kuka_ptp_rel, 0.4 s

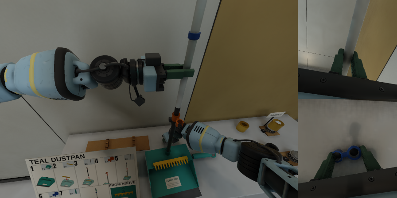R joints 61 20 -83 63 49 -50 -152, 536 -128 17, 30 13 -95, 41 -91 0, 57. L joints 107 32 -91 114 -33 2 130, 407 -103 584, 12 -99 -1, 99 12 0, 18. Torso joints 506. Base. Head 0 41. Camera 113 0 739, 75 0 -66, 0 -100 0

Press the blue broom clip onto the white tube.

R: PTP_REL {A1 1.79, A2 2.63, A3 0.55, A4 6.24, A5 0.05, A6 -3.95, A7 2.11}
R: GRIP(46.6)
L: GRIP(12.1)
